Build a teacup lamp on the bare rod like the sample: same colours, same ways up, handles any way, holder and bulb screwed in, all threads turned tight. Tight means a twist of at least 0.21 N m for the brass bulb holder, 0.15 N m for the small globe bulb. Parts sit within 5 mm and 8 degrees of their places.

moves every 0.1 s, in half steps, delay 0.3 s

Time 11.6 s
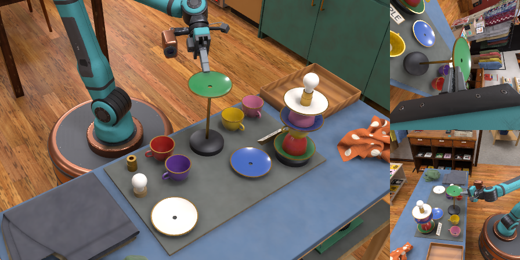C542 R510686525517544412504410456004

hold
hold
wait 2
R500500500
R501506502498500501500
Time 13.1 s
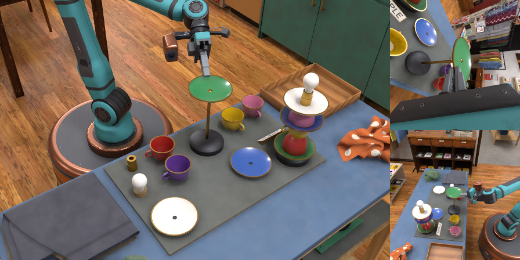C542 R510690525516544412505410456004

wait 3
R498522501
R498548501
R498572501
R499584503
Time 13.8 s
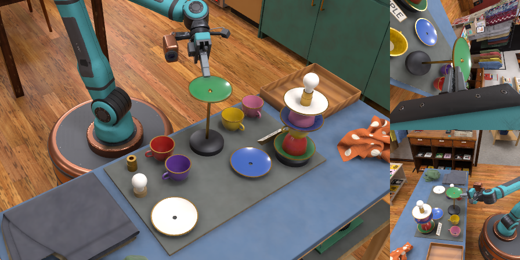C542 R510690526516544412505410456004

R498588504497500499500
R498590504
R498592501
R498592501
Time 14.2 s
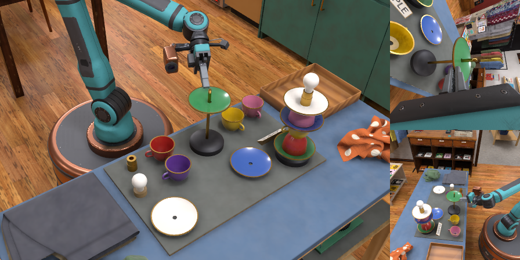C542 R510703526516544412505410456004

R498592501
R498590504
R498588504
R497582502
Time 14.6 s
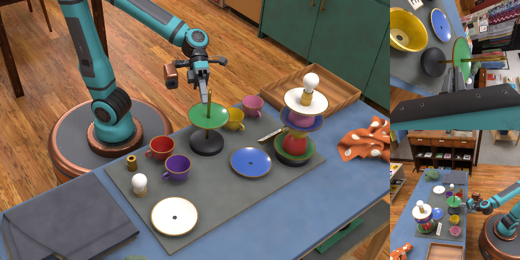C542 R510719525516543411505410457004

R497564502
R498544501
R498524501
R498508501499500498512
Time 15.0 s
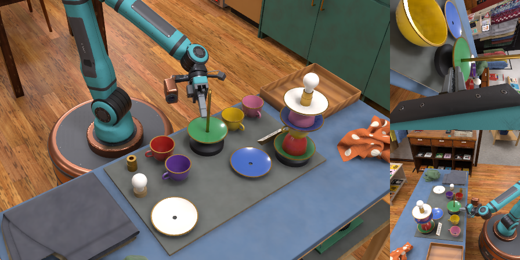C542 R510732526516543411505410457004

hold
hold
hold
hold
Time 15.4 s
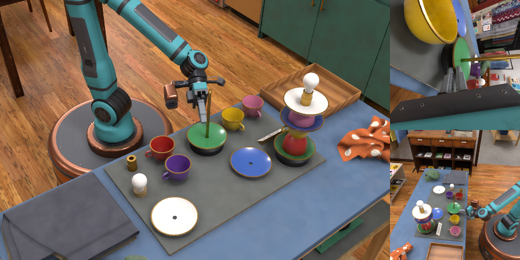C542 R510738526516543411505410457016

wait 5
R492492521499498503500
R488480541496494505500
R487458546491482515500
R485440533485468524500
R486424516482452531500
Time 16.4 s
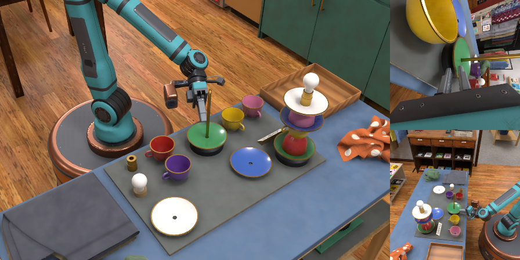C542 R510738527516543411506410458016

R482416502478440533540
R476414492473436536540
R468418483467436538540
R460432471465440541540
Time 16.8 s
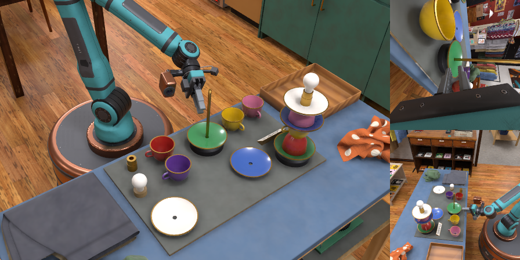C542 R508730532526539411522409466016

R452446462463446543540
R448462455462452545524
R444478450462456548500
R445492447463456550500
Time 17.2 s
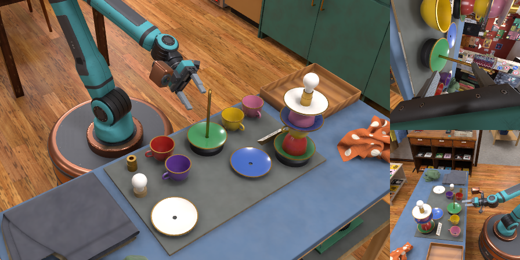C542 R502715529551533421553415499087

R446502445465456549500
R447510443466456548500
R447518443466452548500
R449526442468448547500
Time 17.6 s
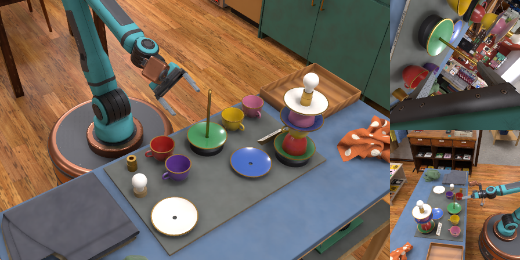C542 R493712520563533429570436532100

R449532442470444545500
R449536442472438542500
R451542446473434536500
R454542446474432531500
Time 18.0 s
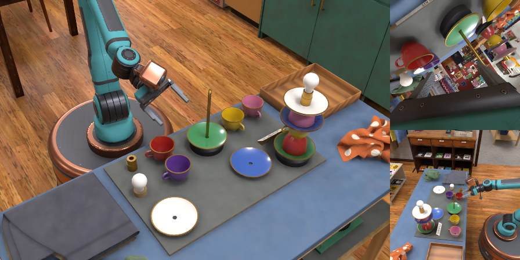C542 R485716510572539442570466563100

R460542452478432521500
R465536460481438515500
R474528471487450509500
R484518482492466505500
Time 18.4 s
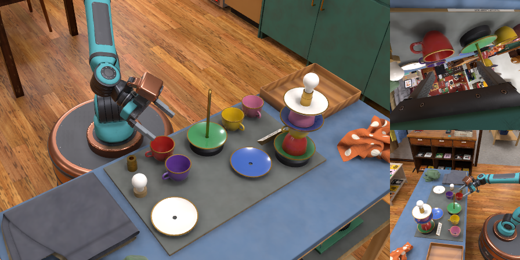C542 R477723501580548464545491589100

R492510491497480502500
hold
hold
hold
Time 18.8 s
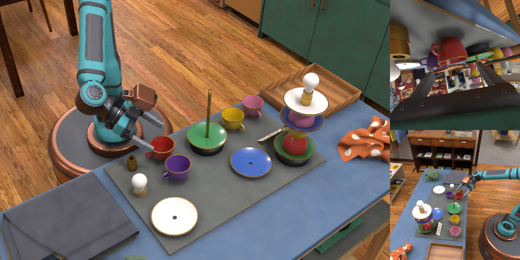C542 R472728496585550483519500598100

hold
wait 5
R502498503
hold
hold
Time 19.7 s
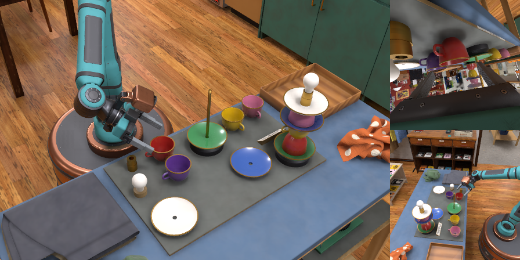C542 R472728495585550485517500599100

hold
R507514500
R516528499
R523538499
R525538498
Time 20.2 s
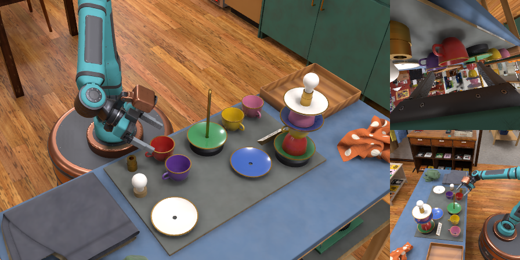C542 R473728495585550485517500599100

R525532498
R523526499498498501500
R514516500
hold
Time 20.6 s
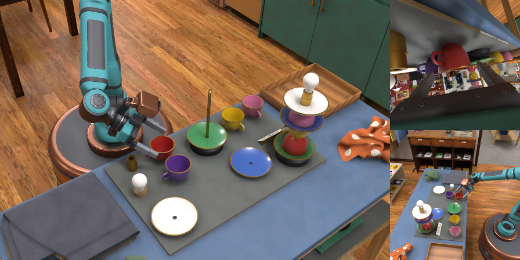C542 R476734495585550485517500599100

hold
hold
R501496502500500500460
R501496502500500500460
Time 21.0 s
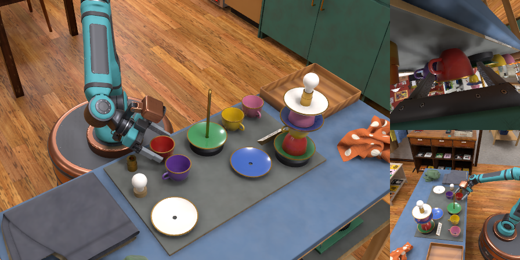C542 R479737494585550486516501599100

R501498502500500500460
R499498503500500500460
R499498503500500500490
R499498503500500500490
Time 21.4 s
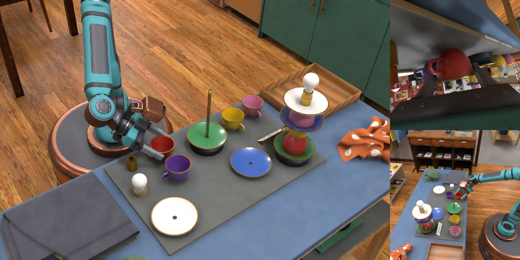C542 R479737494585550486516500599079

R499484503500500500490
R499460503
R498440501
R498434501
R500448500
R501468502
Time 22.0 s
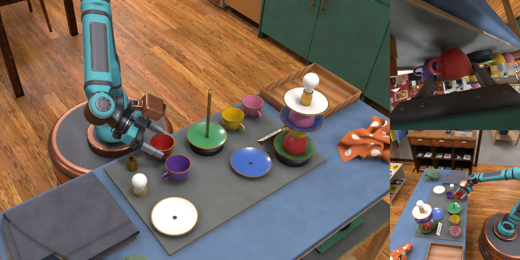C542 R479734495585550486516500599079

hold
hold
hold
hold
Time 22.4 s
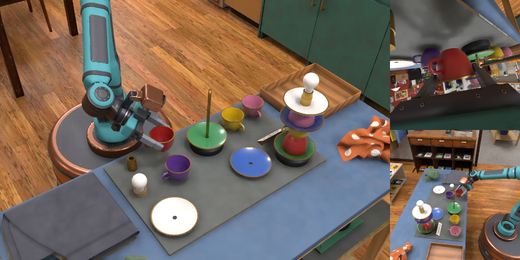C542 R479726494585551486516500599079

R492492505506498510500
R483488511514498522500
R473480517524498537500
R470476519528498551500
R481476515530500562500
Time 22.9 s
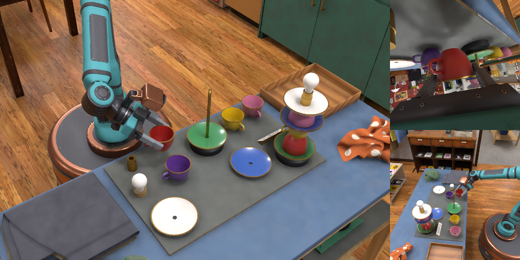C542 R478726495584553487516499599079

R496482509528502570500
R513496501523506573500
R519508497519508574500
R520522494510514575500
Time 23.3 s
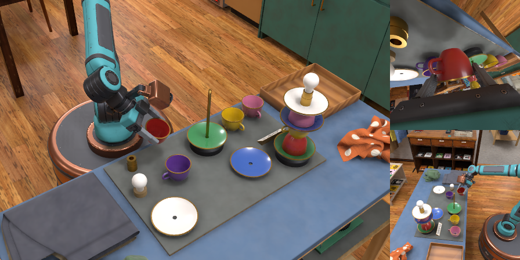C542 R474723497565576498517488598079

R519530493501516573500
R519540493494512565500
R518548495493506552500
R513558499494500532500
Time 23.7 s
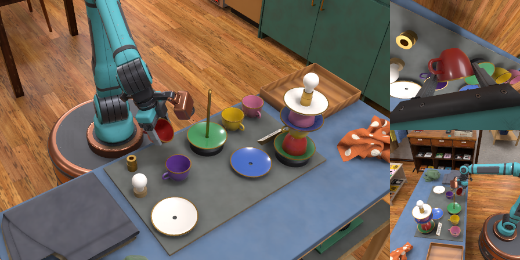C542 R477725497526596505528487595079

R507560500
R501550502
R498536501
R499518503500500500500
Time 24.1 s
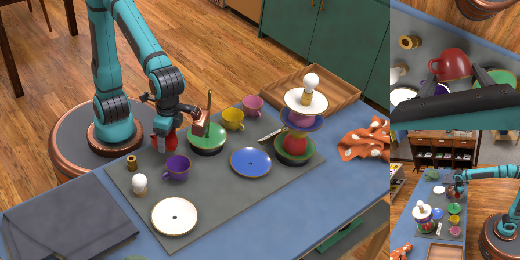C542 R480732496499600502534499594079

R499508503500500500510
R499500503500500500509
hold
hold
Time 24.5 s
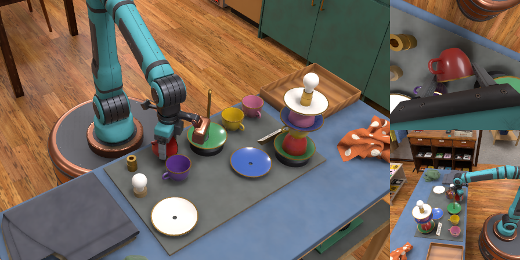C542 R481740496498600501533500594079

R500498500499500498500
R498498501494500487500
R498500501489500471500
R497500502483500451500
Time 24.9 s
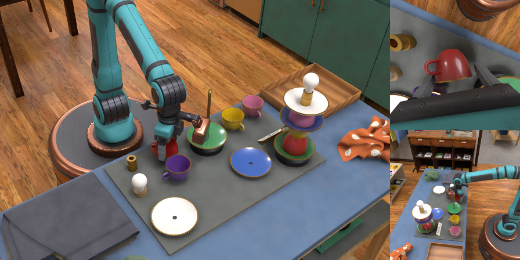C542 R481740496498600501533500594088

R497500502478500436500
R499498503473500425500
R498498501471502421500
R498498501471502421500
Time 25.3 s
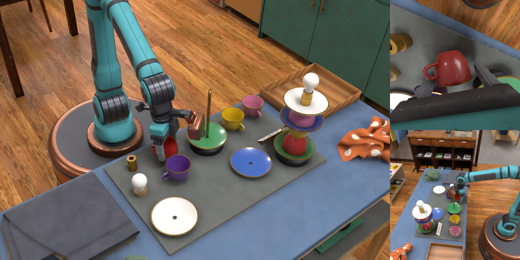C542 R481741496516599495533500594088

R497498499472502423500
R497496499472502426500
R494494499473502427500
R494492499476502437500
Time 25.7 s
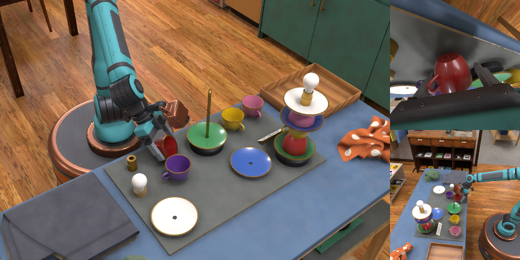C542 R481741496557580481532499595088

R494492499480502451500
R497494499487502468500
hold
R498498501497500492500
